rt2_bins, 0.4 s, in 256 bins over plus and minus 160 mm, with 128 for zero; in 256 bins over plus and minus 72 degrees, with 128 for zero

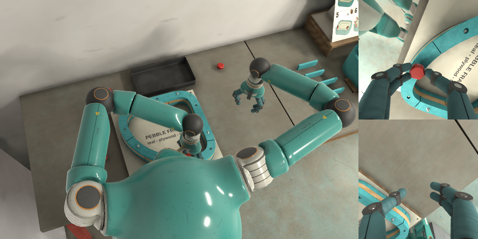R 378 -399 139, 0 -1 -100, -61 -79 0, 48, tips 0 -33 145, 12 32 147, -12 32 146. L 232 -120 100, -1 -1 -100, 90 44 -1, 26, tips 0 22 146, 12 -21 147, -12 -21 147. Base. Camera -299 106 1325, 49 -16 -86, -25 -97 4

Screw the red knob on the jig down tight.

0 128 128 128 128 128 128 158 128 128 128 128 128 128 128 128 128 128 126 128 128 128 40 239 128 115 123 128 138 124 128 138 125 128 128 128
